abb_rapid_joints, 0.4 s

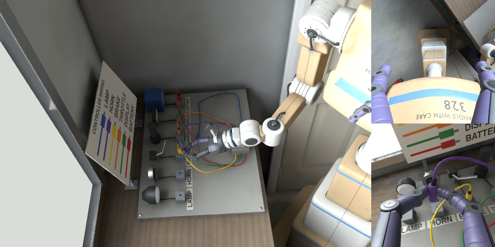R joints -10 1 2 99 50 -25 109, 371 -523 1029, 55 -73 -41, -83 -48 -27, 9, tips 0 -13 146, 0 13 146. L joints 161 -12 -117 81 -48 74 -75, 284 -3 1446, 0 0 -100, 0 -100 0, 126, tips 0 75 146, 0 -74 147. Torso joints 737. Base. Camera 851 -1 2090, -42 -45 -79, -63 77 -10
T_ROB_R: MoveAbsJ [-9.8,1.2,2.4,98.6,49.7,-24.8,109.2], vmax, fine, tool0;
T_ROB_R: g_MoveTo 8.7;
T_ROB_R: Set_thumb [0.0,-12.6,145.8];
T_ROB_R: Set_index [0.0,12.7,145.9];
T_ROB_L: MoveAbsJ [160.6,-12.1,-117.5,81.1,-48.5,74.1,-74.8], vmax, fine, tool0;
T_ROB_L: g_MoveTo 126.1;
T_ROB_L: Set_thumb [0.0,74.6,146.0];
T_ROB_L: Set_index [0.0,-74.0,146.6];
Set_torso [737.0];
Set_base [0.0,0.0,0.0];

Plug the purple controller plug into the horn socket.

T_ROB_R: MoveAbsJ [-4.1,4.9,-0.1,67.5,45.1,2.9,116.0], vmax, fine, tool0;
T_ROB_R: g_MoveTo 0.0;
T_ROB_R: Set_thumb [0.0,4.7,137.7];
T_ROB_R: Set_index [0.0,-12.3,132.9];
T_ROB_L: MoveAbsJ [160.6,-11.9,-117.4,81.3,-48.5,74.1,-74.8], vmax, fine, tool0;
